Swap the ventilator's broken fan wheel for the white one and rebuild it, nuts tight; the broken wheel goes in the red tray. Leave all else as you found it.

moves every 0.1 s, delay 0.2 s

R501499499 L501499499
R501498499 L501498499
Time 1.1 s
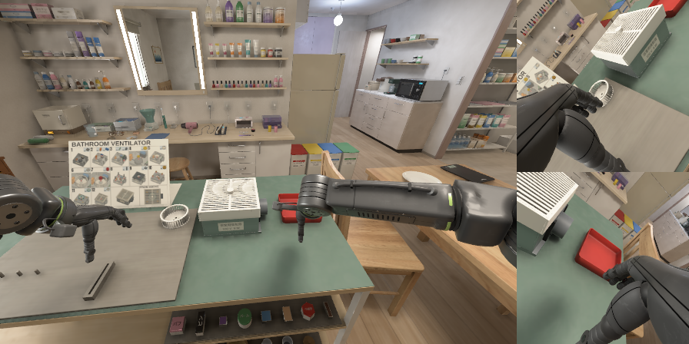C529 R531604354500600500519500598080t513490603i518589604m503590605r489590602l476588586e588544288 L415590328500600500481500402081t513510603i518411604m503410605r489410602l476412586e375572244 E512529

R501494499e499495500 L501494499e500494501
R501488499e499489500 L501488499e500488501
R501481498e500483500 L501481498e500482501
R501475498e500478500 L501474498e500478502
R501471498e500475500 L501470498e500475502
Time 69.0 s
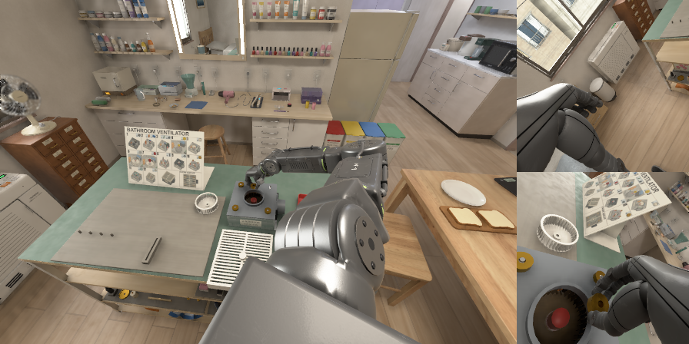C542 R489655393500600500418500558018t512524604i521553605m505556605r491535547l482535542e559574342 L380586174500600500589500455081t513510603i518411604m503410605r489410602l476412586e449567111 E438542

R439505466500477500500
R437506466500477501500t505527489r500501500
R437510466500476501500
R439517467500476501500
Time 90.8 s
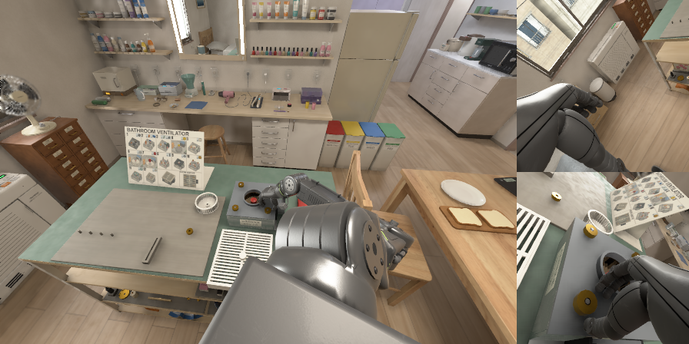C542 R511665376500600500414500551032t511517604i520562606m505562605r492534555l482533550e572606306 L380586174500600500589500455081t513510603i518411604m503410605r489410602l476412586e449567111 E438542

R498499481
R490500477i500497499
R488500476
R486500484i501492499
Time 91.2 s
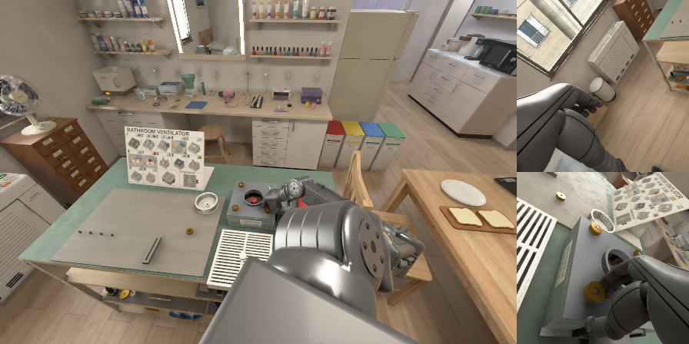C542 R512665371500600500414500551036t512517604i519568606m505563605r492534555l482533550e574606301 L380586174500600500589500455081t513510603i518411604m503410605r489410602l476412586e449567111 E438542

R486500495
R493499508i500499500m501493499
R501500516i500501500
R505500514m500499500
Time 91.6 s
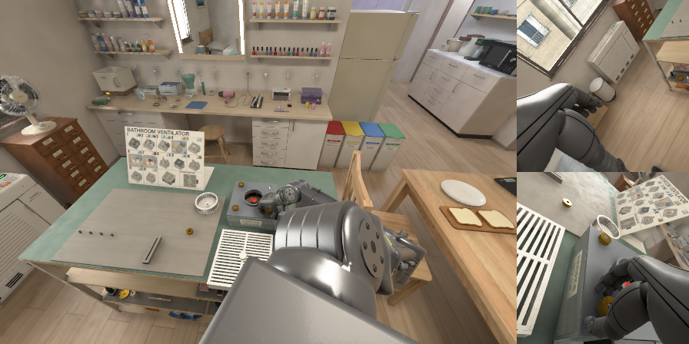C542 R508665369500600500414500551032t512517604i520560605m505562605r492534555l482533550e573608302 L380586174500600500589500455081t513510603i518411604m503410605r489410602l476412586e449567112 E438542

R504500509m500501500
Ri500501500
hold
hold
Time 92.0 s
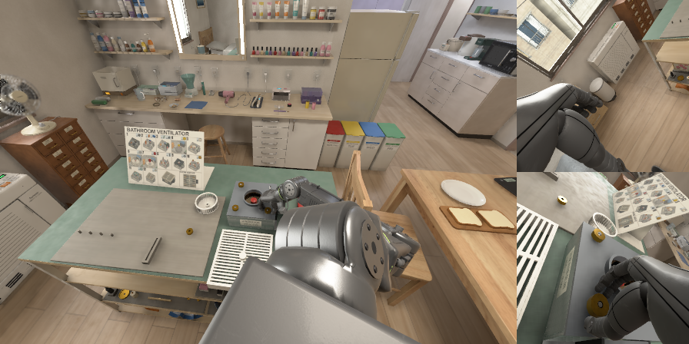C542 R509665372500600500414500551032t512517604i520562605m505562605r492534555l482533550e573607304 L380586174500600500589500455081t513510603i518411604m503410605r489410602l476412586e449567111 E438542

hold
R494500501
R488500502
R492500510
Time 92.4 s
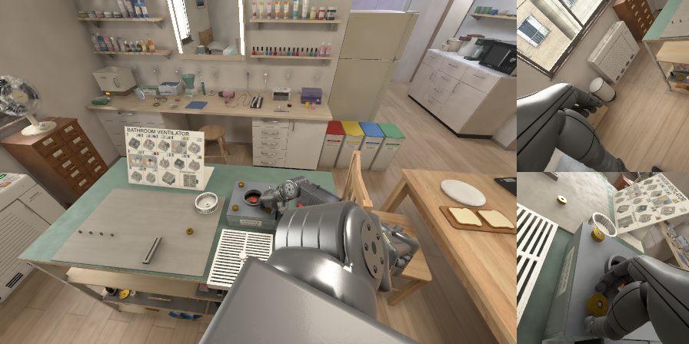C542 R509665373500600500414500551033t512517604i520562605m505562605r492534555l482533550e573607304 L380586174500600500589500455081t513510603i518411604m503410605r489410602l476412586e449567111 E438542

R502499517
R512499515501500501500t501504500
R518499507t499507500
R520500497t499507500
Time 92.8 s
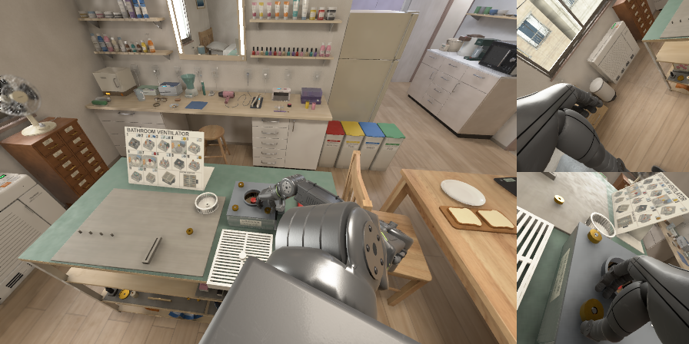C542 R508665376500600500414500551038t514511605i520562605m506562605r492534555l482533550e571607307 L380586174500600500589500455081t513510603i518411604m503410605r489410602l476412586e449567112 E438542

R519500490500500500500t499502500
R509500485
R498499481t500499500
R490500478t500499500i500497500
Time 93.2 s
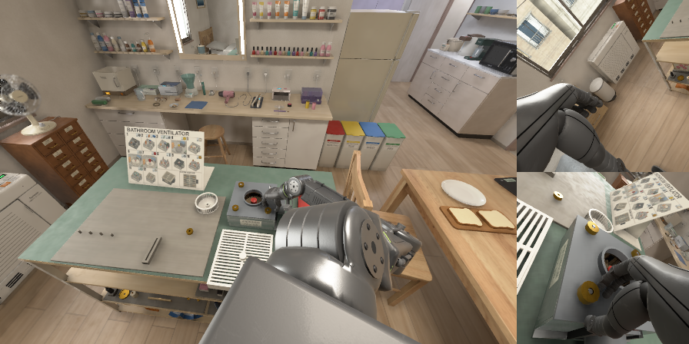C542 R514665374500600501414499551033t512518604i520565605m506562605r492534555l482533550e574606303 L380586174500600500589500455081t513510603i518411604m503410605r489410602l476412586e449567111 E438542

R488500476i500493500
R486500484i500492500
R484500494i500494499
R483500505i500499500m500493499
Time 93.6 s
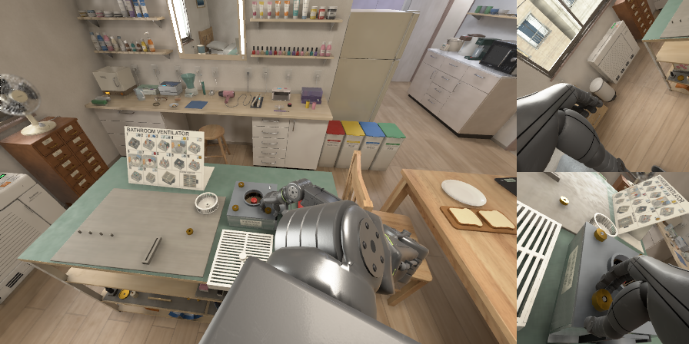C542 R511665369500600501414500551036t512517604i520563606m505568606r492534555l482533550e575606300 L380586174500600500589500455081t513510603i518411604m503410605r489410602l476412586e450567111 E438542

R484500513i500502500
R493500516m500499500
R502499518m500501500
R509499519
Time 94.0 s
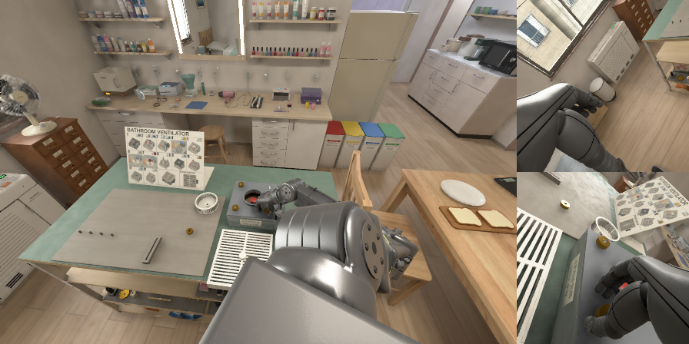C542 R505665371500600500414500551032t513517604i520562605m505561605r492534555l482533550e572608304 L380586174500600500589500455081t513510603i518411604m503410605r489410602l476412586e449567111 E438542

R511499519
R515499514t493504499
R518500506t493508499
R520501497t495508499
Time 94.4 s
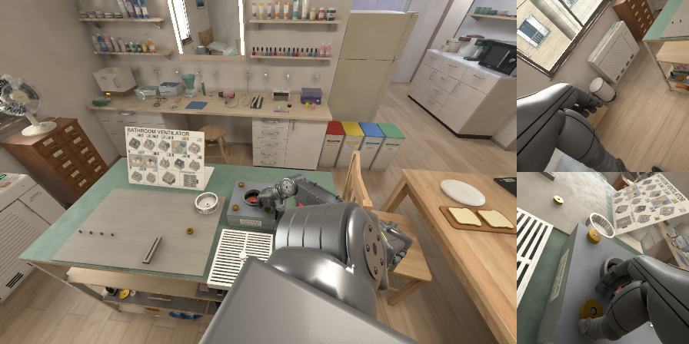C542 R508665376500600500414500551039t516511605i520562605m505562605r492534555l482533550e571607307 L380587174500600500589500455081t513510603i518411604m503410605r489410602l476412586e449567112 E438542

R518500490t500502500
R509499485t502499500
R497499481
R490500477
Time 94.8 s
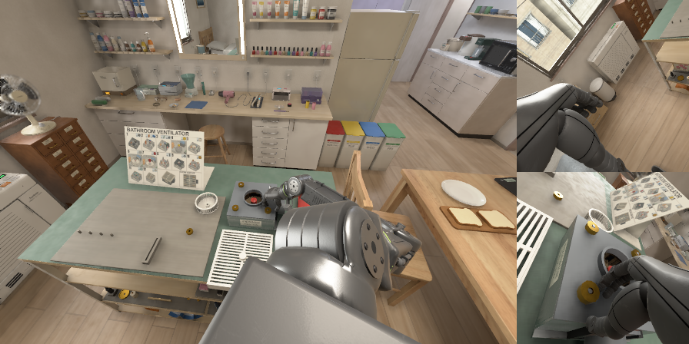C542 R514665375500600500414500551032t511518604i520563605m505562605r492534555l482533550e574606304 L380586174500600500589500455081t513510603i518411604m503410605r489410602l476412586e449567111 E438542

R488500476i501494499
R486500484i501492499
R484500494m501494499
R483500505i500499500m501493499
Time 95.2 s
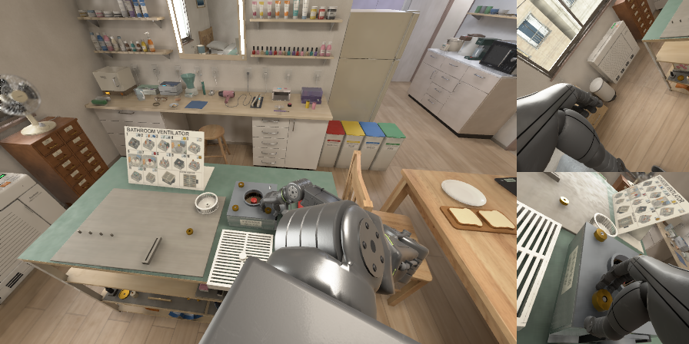C542 R510665368500600501414500551035t513517604i520562605m505567606r492534555l482533550e575607299 L380586174500600500589500455081t513510603i518411604m503410605r489410602l476412586e450567111 E438542

R484499513i500501500
R493500517m500499500
R502499518m500501500
R509500519
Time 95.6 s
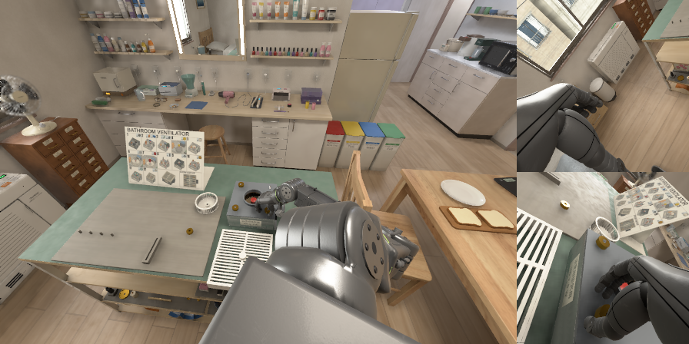C542 R505665370500600500414500551031t513517604i520561605m506561605r492534555l482533550e572608303 L380586174500600500589500455081t513510603i518411604m503410605r489410602l476412586e449567112 E438542

R511499519t496502500
R515500514t492504500
R518500506t492508499
R520501497t494508499
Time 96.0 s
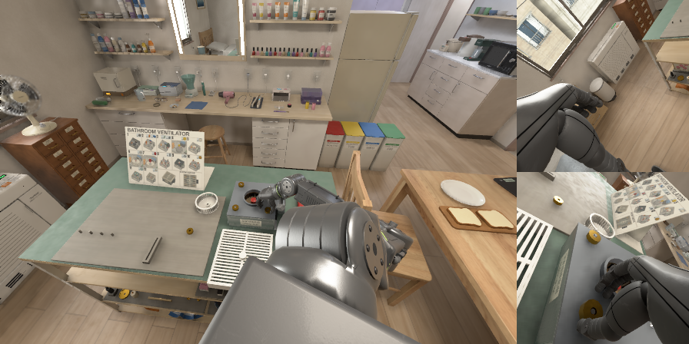C542 R508665377500600500414500551038t515511605i520562605m506562605r492534555l482533550e571607308 L380586174500600500589500455081t513510603i518411604m503410605r489410602l476412586e449567112 E438542

R518500490t500502500
R509499484
R498499481t503498500
R491500477t502499500e502506484
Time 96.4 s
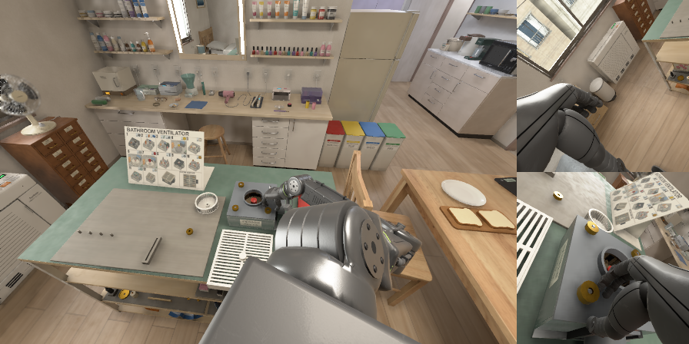C542 R514665374500600501414499551033t511518604i520564605m506562605r492534555l482533550e574606303 L380586174500600500589500455081t513510603i518411604m503410605r489410602l476412586e449567111 E438542

R488500476
R486500484i500492500
R486500495m500494499
R493499508i500499500m500493499
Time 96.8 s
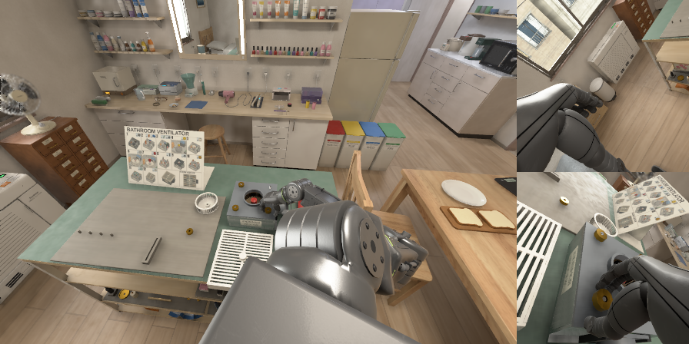C542 R511665369500600501414500551036t513517604i520563605m505568606r492534555l482533550e575607300 L380586174500600500589500455081t513510603i518411604m503410605r489410602l476412586e450567111 E438542

R501499516i500501500m500495499
R505500515i500502500m500499500
Rm500501500
hold
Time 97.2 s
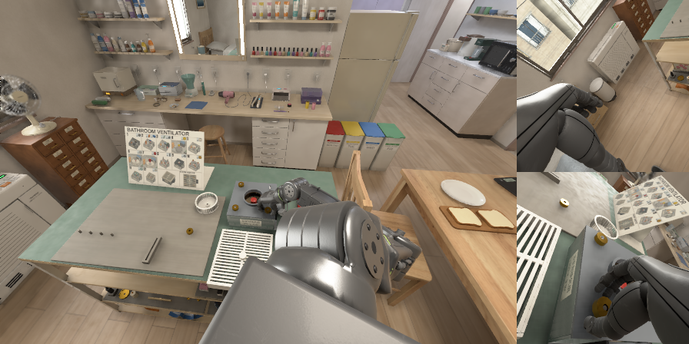C542 R509664371500600500414500551031t513517604i520561605m505560605r492534555l482533550e573608302 L380586174500600500589500455081t513510603i518411604m503410605r489410602l476412586e449567112 E438542

hold
hold
hold
Rt500502500i500497500m500498500
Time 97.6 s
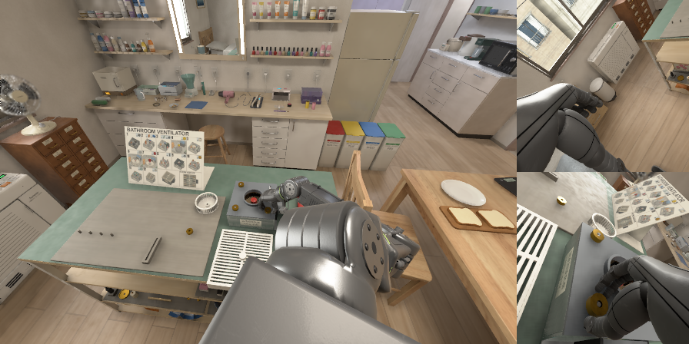C542 R509664373500600500414500551032t513517604i520562605m505562605r492534555l482533550e573608303 L380586174500600500589500455081t513510603i518411604m503410605r489410602l476412586e449567111 E438542

R501500500500499500500t500504500i500495500m500496500
Rt500504500m500496500
R501500500500498500500t500504500i500495500m500496500
R500500500500498500500t500503500i500495500m500496500
R500500500500497500500t500503500i499500500m500496500
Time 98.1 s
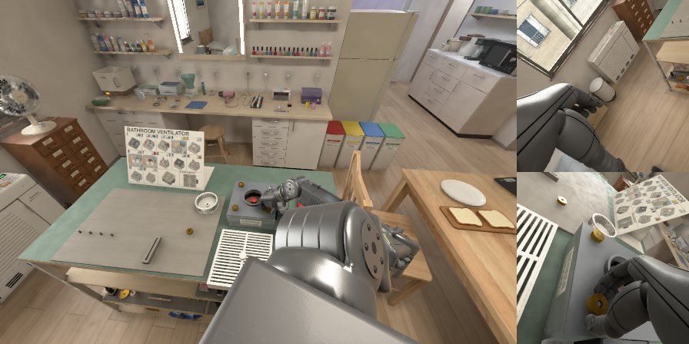C542 R510665372500600500414500550026t513520604i520558605m505559605r492534555l482533550e573607303 L380586174500600500589500455081t513510603i518411604m503410605r489410602l476412586e449567111 E438542

R500500499500492500500t500504499i499497499m500498499
R501500499500486500500t501516495i499492497m500494497r500500498l500500499
R501500499500473500500t502525491i499487496m499489495l501500498
R501500500500461500500t502523492r500500497
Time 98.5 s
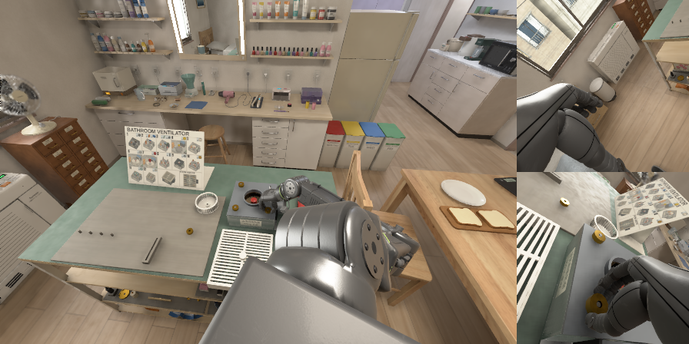C542 R509665373500600500412500547023t513521604i520557605m505556605r492534555l482533550e573607304 L380586174500600500589500455081t513510603i518411604m503410605r489410602l476412586e449567111 E438542

R500500500500453500500t501519494i498490497m500490496l501500498
R500499501500452500500i498490497r499500498l500500498
R500498501500465500500t501522492i498489497m500488496r499500498l500500498
R500497500500480500500t501525490i498487496m500487495r500500498l500500498
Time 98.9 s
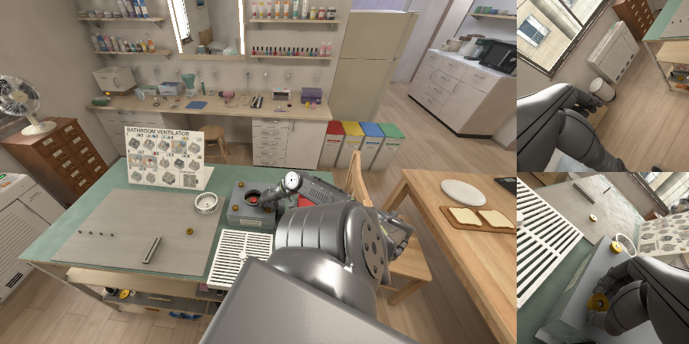C542 R510665372500600500401500512019t514524604i520555605m504556604r492534552l483533548e572603312 L380586174500600500589500455081t513510603i518411604m503410605r489410602l476412586e449567111 E438542

R500496500t501526489r500500498
R501496500t500526489r500501498l500500498
Rr500501498
hold
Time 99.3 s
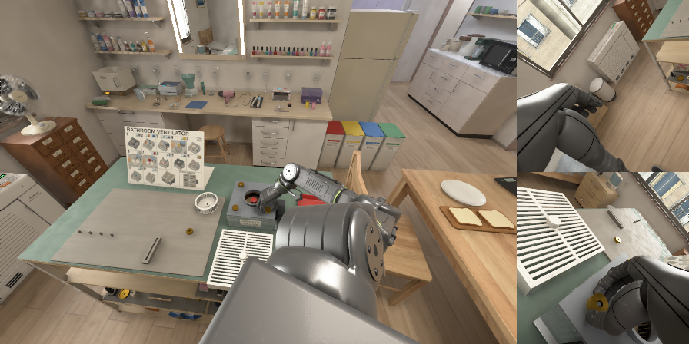C542 R510664372500600500402500481018t515524604i520554605m505555605r492534550l482533545e569601319 L380586174500600500589500455081t513510603i518411604m503410605r489410602l476412586e449567111 E438542

hold
R500498499
R500500499t499525489i498486495r500501499l500501499
R500501499
Rt497518494i498490497m500490496
R500500500t497517494i498491497m500491496r499501499l500501500
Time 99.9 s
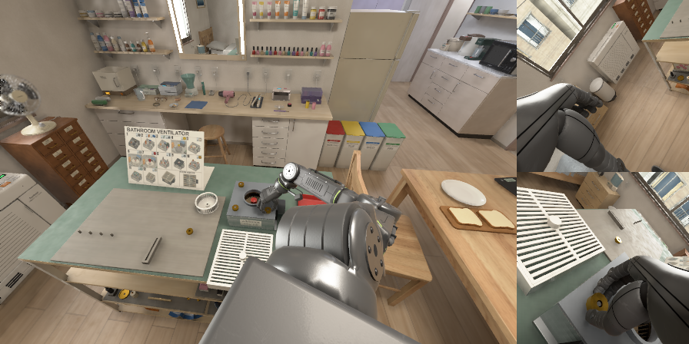C542 R510664372500600500402500481018t515524604i520555605m505556605r492535548l482534544e568601319 L380586174500600500589500455081t513510603i518411604m503410605r489410602l476412586e449567111 E438542

hold
hold
Rt499520493m500490496
Rt499510498i499495499m500495499
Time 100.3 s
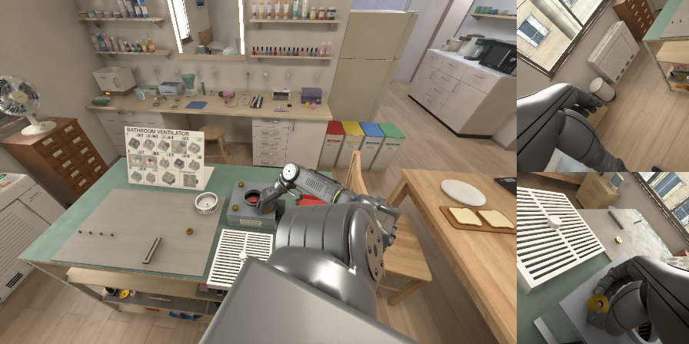C542 R510665372500600500402500481020t513522604i520555605m505556605r491536547l481535543e568601319 L380586174500600500589500455081t513510603i518411604m503410605r489410602l476412586e449567111 E438542

Rt500499500i500499500m500499500
Ri500501500m500501500
Rt500499500i500502500m500502500
Rt499499500i500502500m500502500
Rt499498500i500503500m500503500
Rt499495500i500505500m500504500r500499503l501499502
Rt500496500m500503500l500499502
Rr500498506l501498505
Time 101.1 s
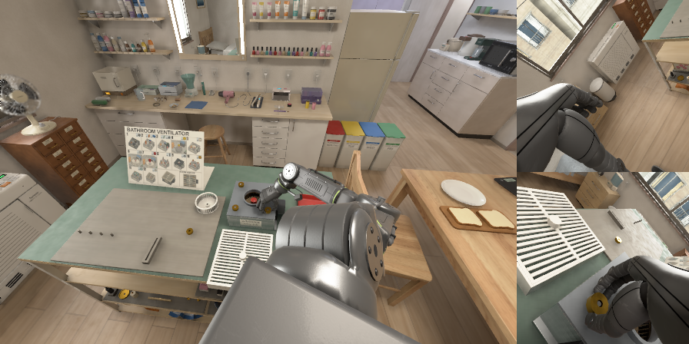C542 R510665372500600500402500481026t513520604i521558605m505559605r491536547l481535543e568601319 L380586174500600500589500455081t513510603i518411604m503410605r489410602l476412586e449567111 E438542

Rt500499500i499501500r500500503l500499503
R501499498r500500503
R502499494l500500501
R498500490r500500502l501500501
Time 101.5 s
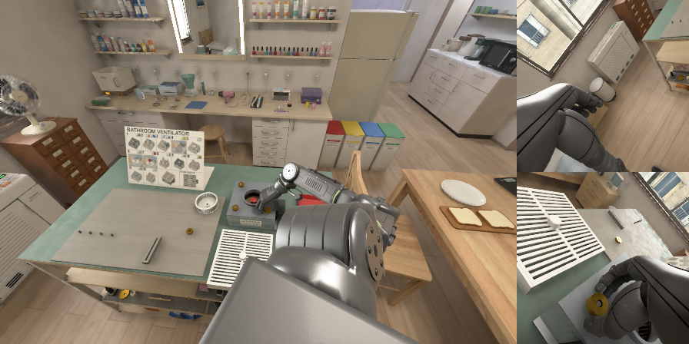C542 R510665372500600500402500481032t513517604i520562605m505562605r491535552l482533547e568601319 L380586174500600500589500455081t513510603i518411604m503410605r489410602l476412586e449567111 E438542

R492500487l501500501
R489500492l500500501
R491499503r500500501l500500502
R493499514
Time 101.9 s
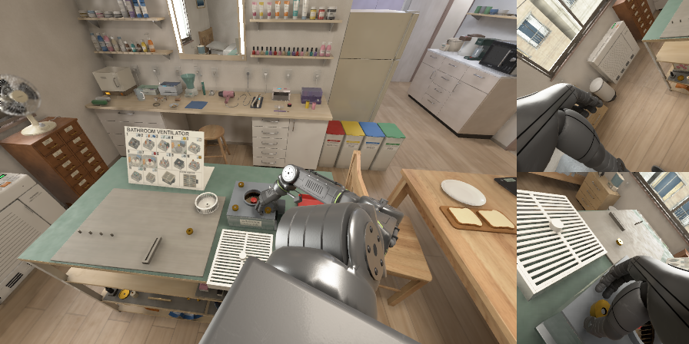C542 R508665370500600501402501481033t513516604i520562605m505562605r491535554l482533549e569601318 L380586174500600500589500455081t513510603i518411604m503410605r489410602l476412586e449567111 E438542

R494499520r500499501
R498500521t495504500
R505500517t495507500
R514500512t498508500
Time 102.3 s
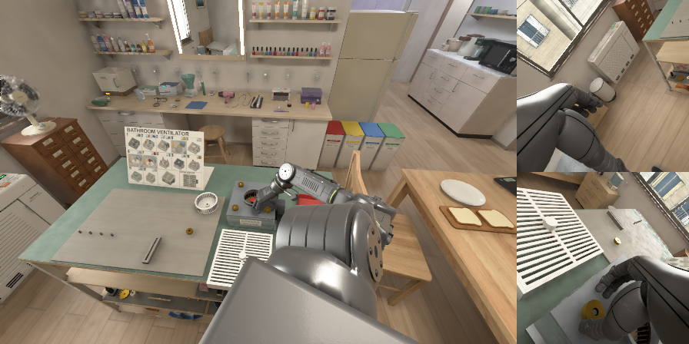C542 R506665373500600500402500481038t514511605i520562605m505562605r491534555l482533550e566602320 L380586174500600500589500455081t513510603i518411604m503410605r489410602l476412586e449567112 E438542

R520499507t500502500
R520499499t501499500
R514499489
R509499480
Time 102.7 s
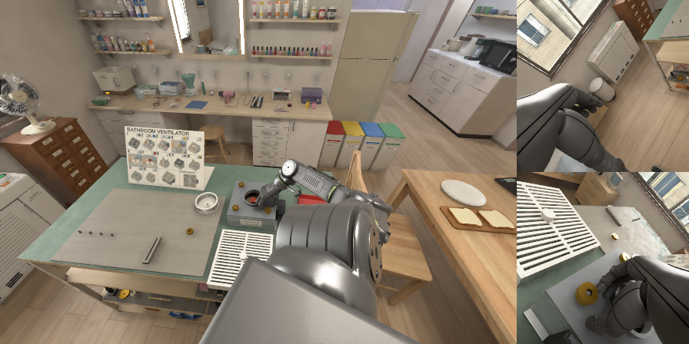C542 R510665377500600500402500481031t511518605i520562605m505562605r491534555l482533550e566601322 L380586174500600500589500455081t513510603i518411604m503410605r489410602l476412586e450567111 E438542

R508500474
R504500476i501493499
R496501482i500493499
R491501494i500498500m500493499
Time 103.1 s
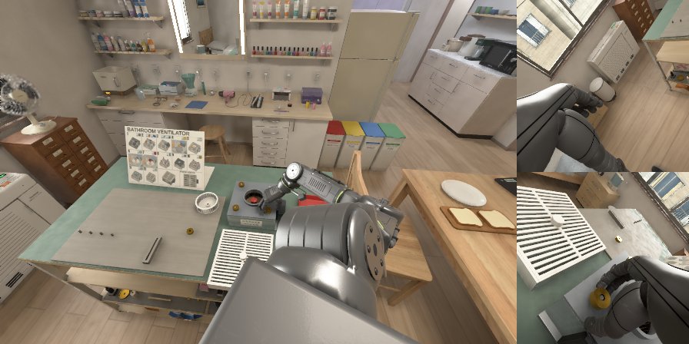C542 R513664371500600501402500481036t512517605i520563605m505568606r491534555l482533550e571601316 L380586174500600500589500455081t513510603i518411604m503410605r489410602l476412586e450567111 E438542

R489500509i500501500m500495499
R492500515499511500500m500499500
R495500512500530500500i500501500
R499500505500548500500m500501500
